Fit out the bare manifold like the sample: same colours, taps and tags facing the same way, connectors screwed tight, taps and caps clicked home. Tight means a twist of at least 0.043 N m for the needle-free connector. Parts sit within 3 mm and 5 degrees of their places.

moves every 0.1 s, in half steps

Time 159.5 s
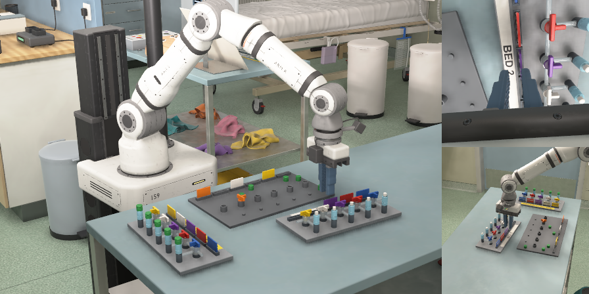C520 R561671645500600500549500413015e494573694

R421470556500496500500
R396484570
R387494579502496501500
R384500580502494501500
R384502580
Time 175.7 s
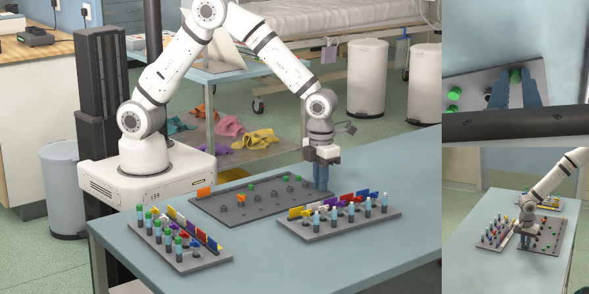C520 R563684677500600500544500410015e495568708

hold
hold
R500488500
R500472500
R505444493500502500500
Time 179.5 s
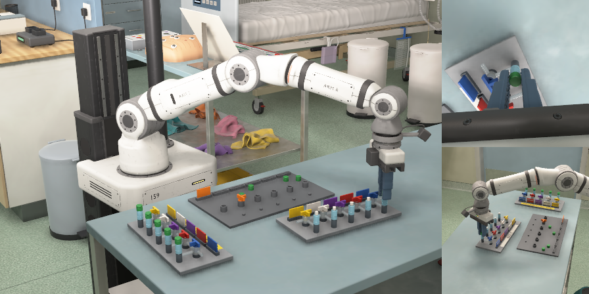C520 R596673637500600500515500401014e517605686

R500500500502500501510
hold
hold
hold
R500494500
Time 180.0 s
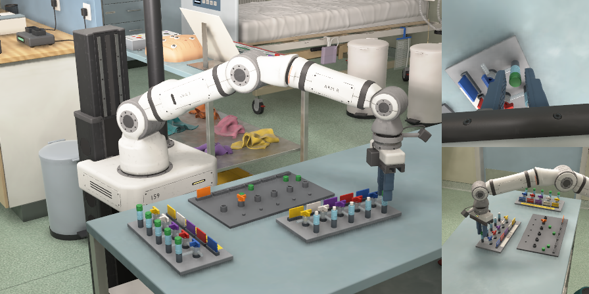C520 R596673637500600500515501401024e517605686

R500472500
R499448504
R483440521
R466448545
R443466572
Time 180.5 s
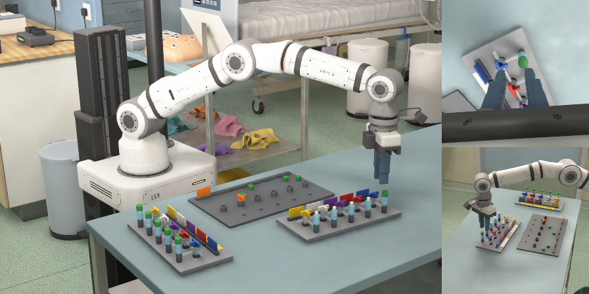C520 R593662642500600500515500401024e513595689

R427484592
R418494604
R415498607
R414500608
R413502610499502502500
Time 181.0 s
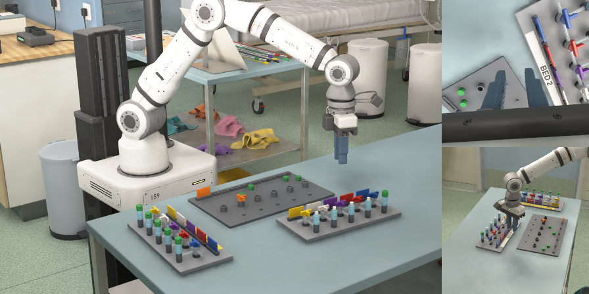C520 R571659668501600500515500401024e493567707

R413510610
R415522605
R429552586502500501500
R447578566
R471580538
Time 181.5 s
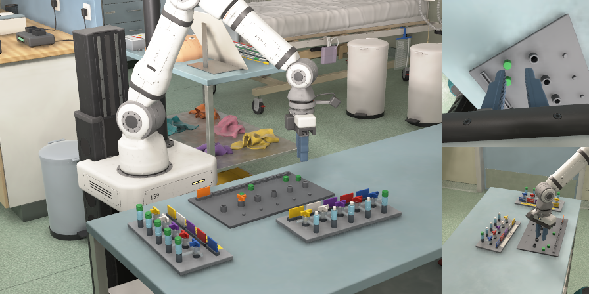C520 R551670692501600499514499401024e480557719

R490560515
R499534504
R500512500
hold
hold
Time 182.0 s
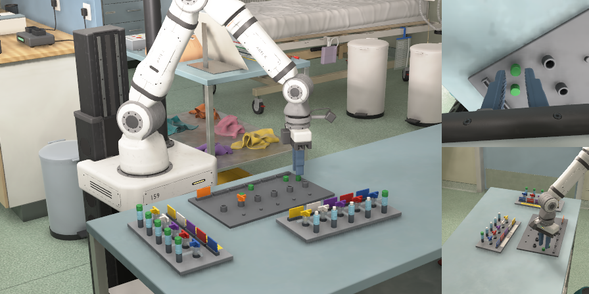C520 R550678694500600500514500401024e483558718

R501510498
R501520498
R500524500
R500522500
R500514500
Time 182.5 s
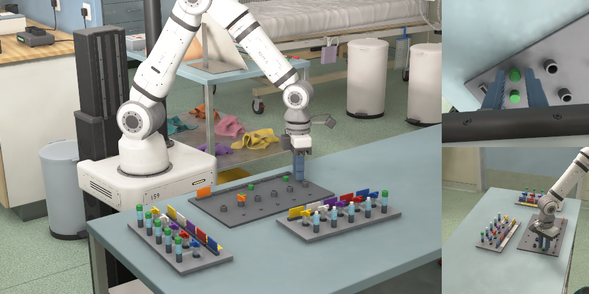C520 R550683694500600500514500401024e486560717

R500506500
hold
R500500500500500500476
R500500500
hold
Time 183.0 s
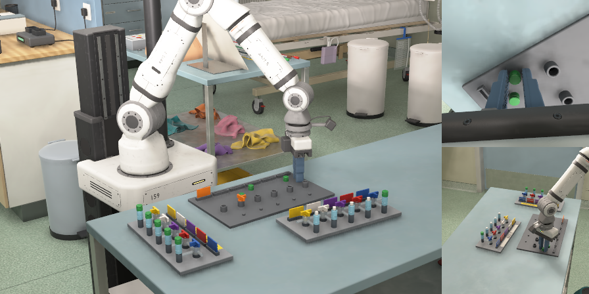C520 R550684694500600500514500401015e486560717

hold
hold
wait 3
R500488500
R501472498
R504442491500502500500
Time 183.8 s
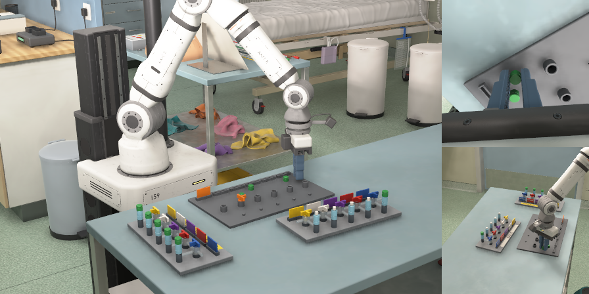C520 R550681694500600500514500401014e485559717

R510420478500504500500
R527420452500508500500
R544436423500510500500
R555466399502514501500
R560488388500516500500
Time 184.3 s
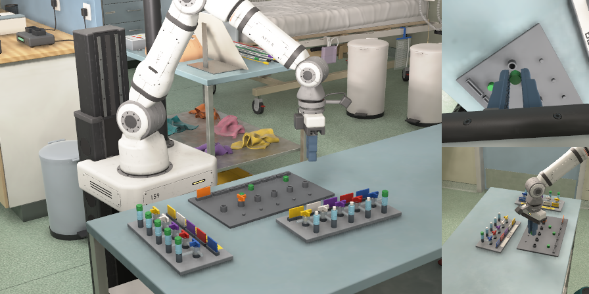C520 R559664679500600501506501400014e484560713

R563500385498516499500
R565502386498514499500
R563502385500514500500
R563502385500516500500
R562506389498516499500
